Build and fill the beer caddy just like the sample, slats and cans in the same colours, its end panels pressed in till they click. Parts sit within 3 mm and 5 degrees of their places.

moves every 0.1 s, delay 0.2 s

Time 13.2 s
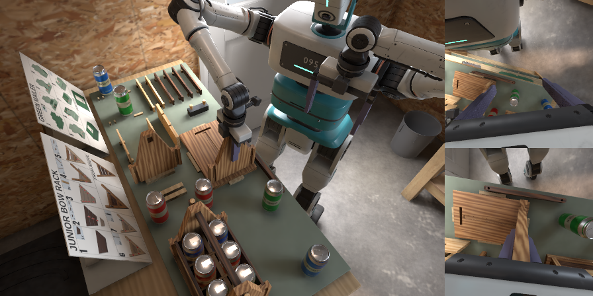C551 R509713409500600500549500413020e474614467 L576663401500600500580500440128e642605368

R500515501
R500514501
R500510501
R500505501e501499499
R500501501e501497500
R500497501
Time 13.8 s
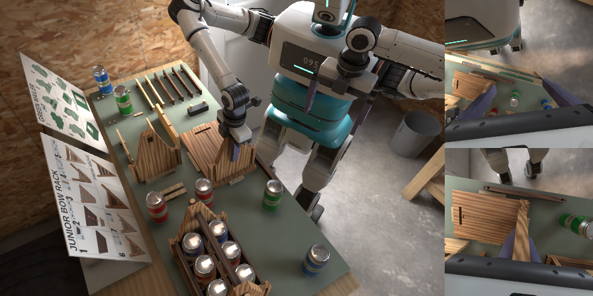C551 R509714409499600500549500413020e474615467 L576663401500600500580500440128e642605368

hold
hold
R500497500
hold
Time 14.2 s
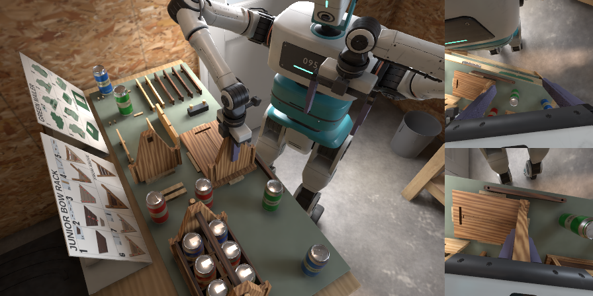C551 R508714409500600499549500413020e475613468 L576663401500600500580500440128e642605368

hold
R501500500
R501501500501500500524
R500501501
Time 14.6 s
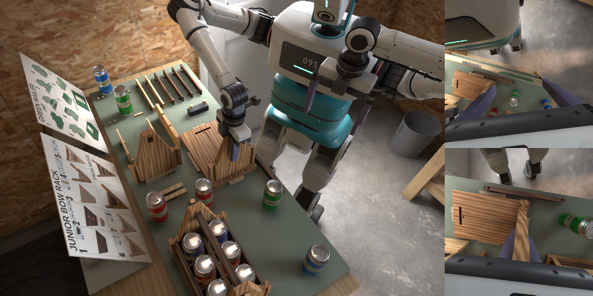C551 R508713409500600499549499413020e474613468 L575663401500600500580500440128e642605368

hold
hold
hold
hold
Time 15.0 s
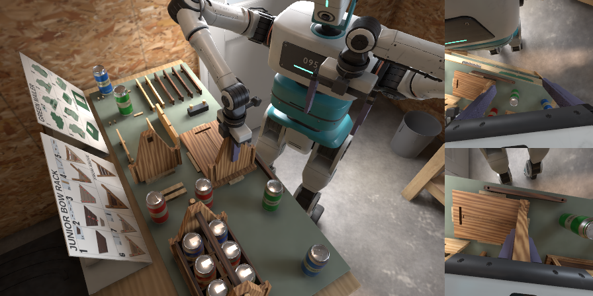C551 R508714409499600500549500413030e475614467 L576663401500600500580500440128e642605368

hold
hold
R500488500
R500474500
